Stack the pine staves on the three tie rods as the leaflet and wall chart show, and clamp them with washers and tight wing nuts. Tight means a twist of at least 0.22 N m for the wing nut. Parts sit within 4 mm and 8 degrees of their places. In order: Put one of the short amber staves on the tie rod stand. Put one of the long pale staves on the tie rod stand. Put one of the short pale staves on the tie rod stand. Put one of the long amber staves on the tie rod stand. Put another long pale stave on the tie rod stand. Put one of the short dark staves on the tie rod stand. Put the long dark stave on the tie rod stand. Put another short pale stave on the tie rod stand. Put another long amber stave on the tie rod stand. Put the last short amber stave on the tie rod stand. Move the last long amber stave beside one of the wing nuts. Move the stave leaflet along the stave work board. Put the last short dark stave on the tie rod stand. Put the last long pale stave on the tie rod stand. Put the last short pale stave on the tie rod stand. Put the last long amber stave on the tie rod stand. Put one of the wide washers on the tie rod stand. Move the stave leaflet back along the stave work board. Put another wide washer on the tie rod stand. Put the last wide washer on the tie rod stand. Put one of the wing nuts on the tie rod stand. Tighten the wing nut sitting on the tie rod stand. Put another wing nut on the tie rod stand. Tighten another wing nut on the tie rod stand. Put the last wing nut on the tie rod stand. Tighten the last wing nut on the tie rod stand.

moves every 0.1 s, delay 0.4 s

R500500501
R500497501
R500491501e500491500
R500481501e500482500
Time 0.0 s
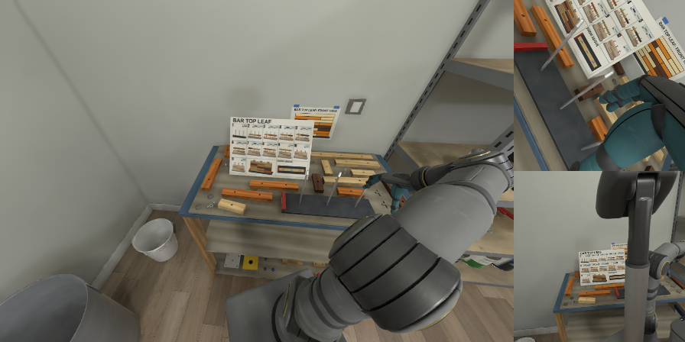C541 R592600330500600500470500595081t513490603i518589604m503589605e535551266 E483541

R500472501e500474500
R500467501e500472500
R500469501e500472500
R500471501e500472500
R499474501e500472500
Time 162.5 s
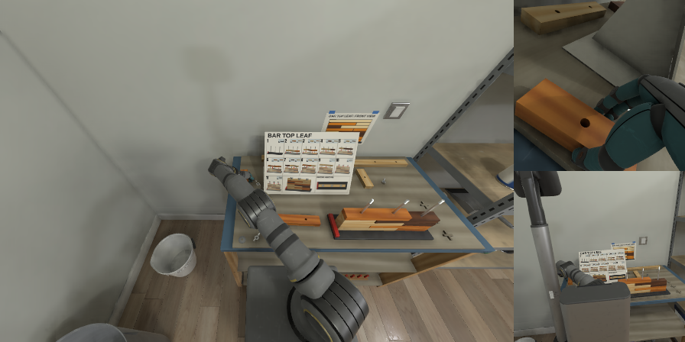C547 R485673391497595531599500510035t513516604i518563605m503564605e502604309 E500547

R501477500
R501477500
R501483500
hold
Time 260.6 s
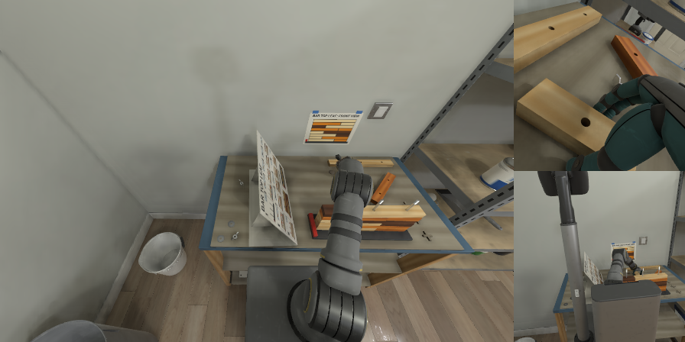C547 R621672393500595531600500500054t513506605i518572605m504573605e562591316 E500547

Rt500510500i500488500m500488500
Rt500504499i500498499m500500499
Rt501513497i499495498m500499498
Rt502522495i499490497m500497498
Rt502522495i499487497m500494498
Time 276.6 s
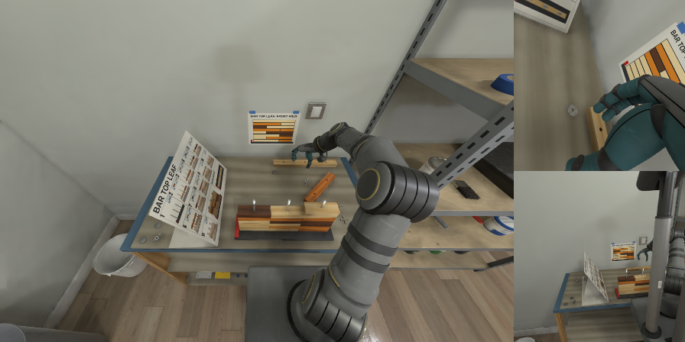C547 R549630381500600500428500569055t513505605i518573605m504573605e558560291 E500547

B501471499
B500481499
B500491500
hold
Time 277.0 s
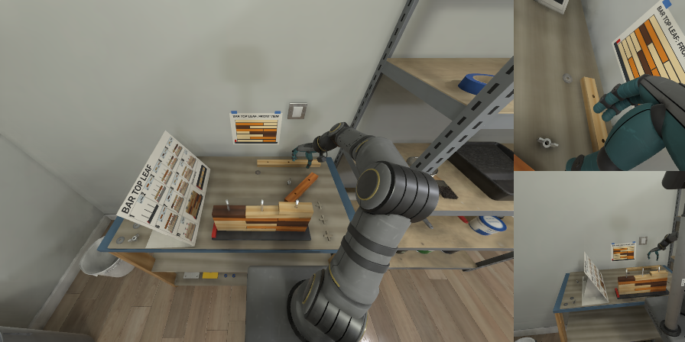C547 R548630381500600500428500569055t513505605i518573605m504573605e558560291 E500547

hold
hold
hold
R501511500
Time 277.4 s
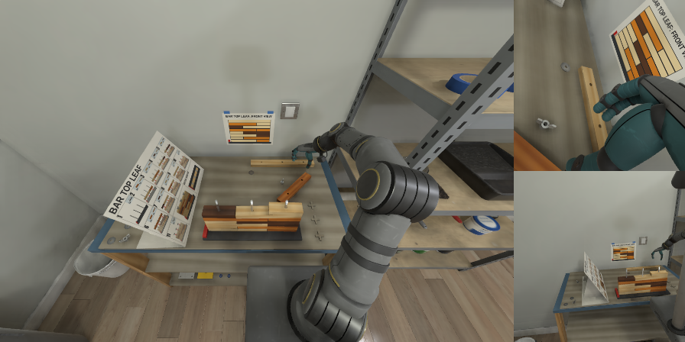C547 R549630381500600500428500569055t513505605i518573605m504573605e558560291 E500547

R501524500
R502541500
R503551500
R503557499
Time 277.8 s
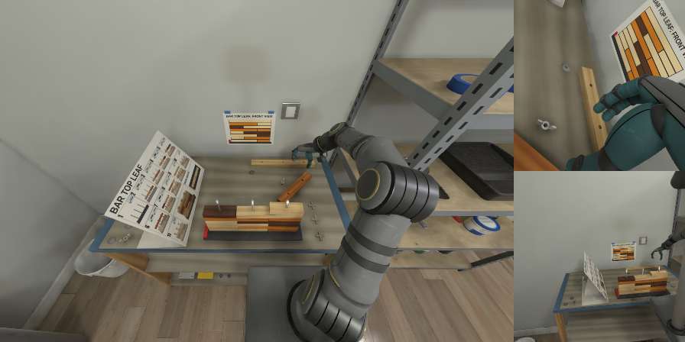C547 R549630381500600500428500569055t513505605i518573605m504573605e558560291 E500547

R503557499
R502551499500501500500
R501542500
R500527500
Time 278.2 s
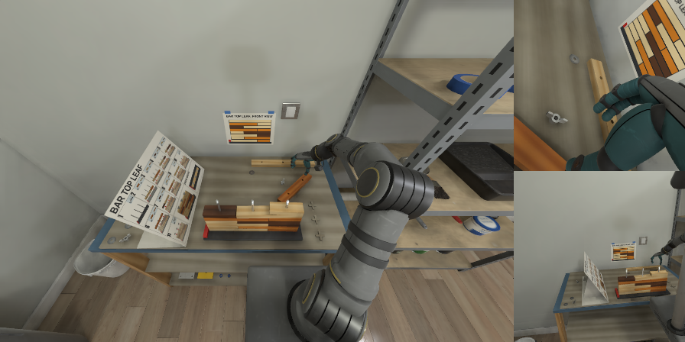C547 R549645381500600500428500569055t513505605i518573605m504573605e562564295 E500547

hold
hold
hold
hold
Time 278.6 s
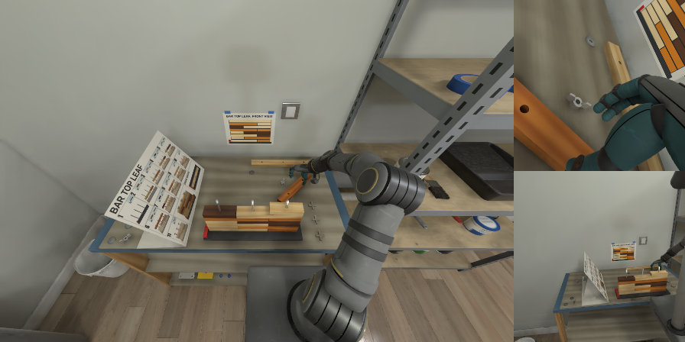C547 R550660381500600500428500570055t513505605i518573605m504573605e565569299 E500547

R501507499
R500515498
R500522498
R500524498
R501522499
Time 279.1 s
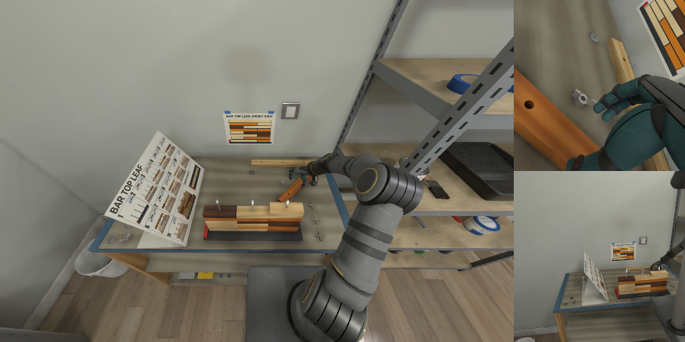C547 R550662381500600500428500570055t513505605i518573605m504573605e566570300 E500547

R501519500
R500512500
hold
hold
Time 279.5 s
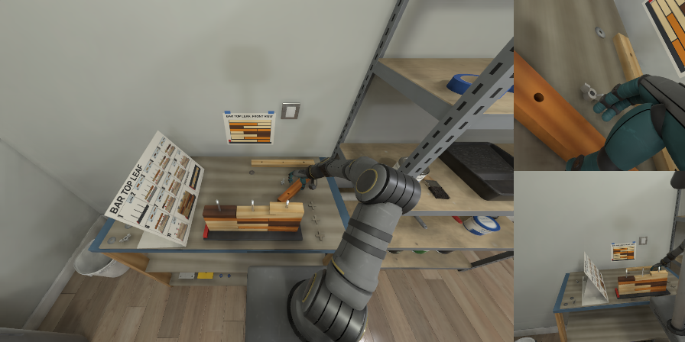C547 R550669380500600500428500570055t513505605i518573605m504573605e569574302 E500547

hold
Rt500503500i500498500m500497500
Rt500508500i500492500m500492500
Rt500512500i500489500m500488500
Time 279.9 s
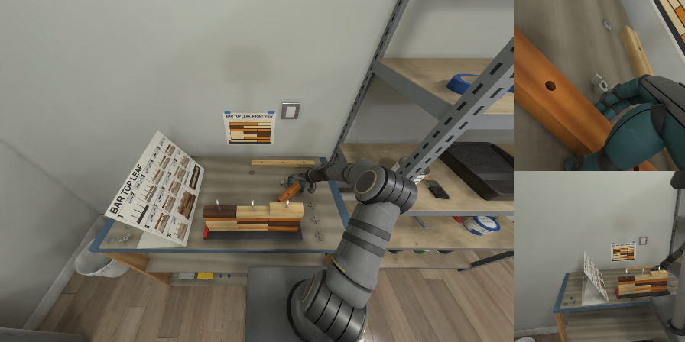C547 R550673380500600500428500570055t513505605i518573605m504573605e570576303 E500547

Rt500511500i500488500m500488500
Rt500510500i500488500m500488500
Rt500503499i500498499m500500499
Rt501512497i499494498m500499498
Rt502522495i499490497m500497498
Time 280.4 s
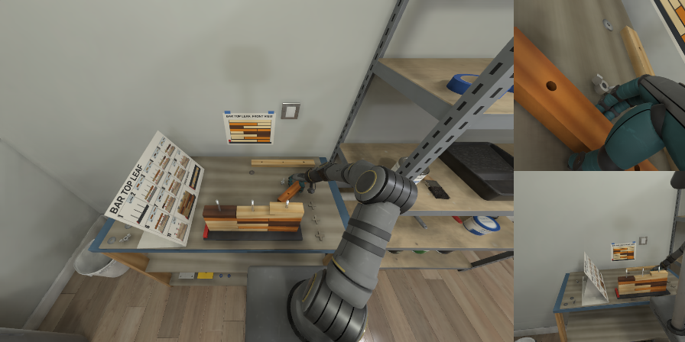C547 R550673380500600500428500570042t513512605i518566606m504566605e570576303 E500547

R500499500t502522495i499488497m500494498
R500496500t501522495i500485497m500491498
R500492500
R500486500
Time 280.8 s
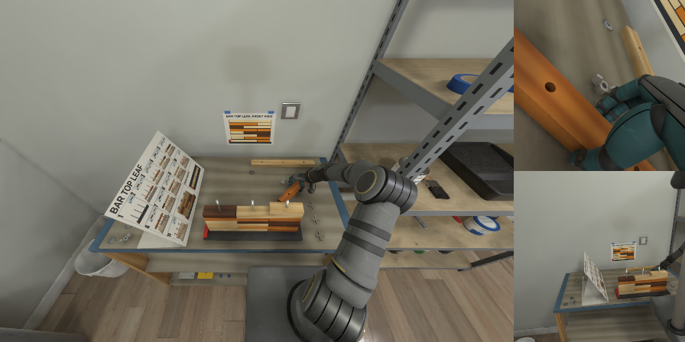C547 R550673380500600500428500570036t513515604i518563605m503563605e570576303 E500547

R500481500
R501477501
R500477500
R501483500
